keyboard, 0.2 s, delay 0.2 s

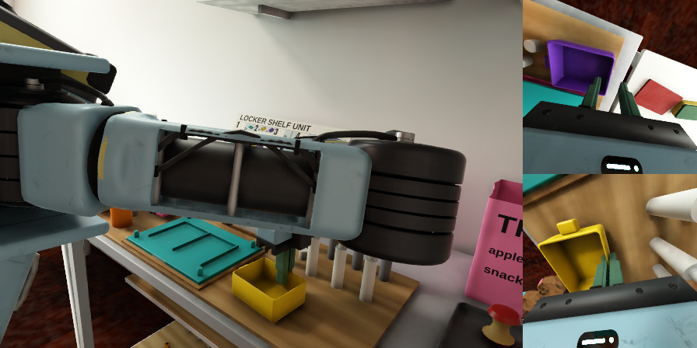R 61 375 577, 1 100 0, 71 -1 70, 2. L -493 334 982, 1 100 0, -83 0 56, 32. Base. Camera 417, 1 29 96, 100 -5 0

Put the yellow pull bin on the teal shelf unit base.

R> a17 r16 w13 q4 x2
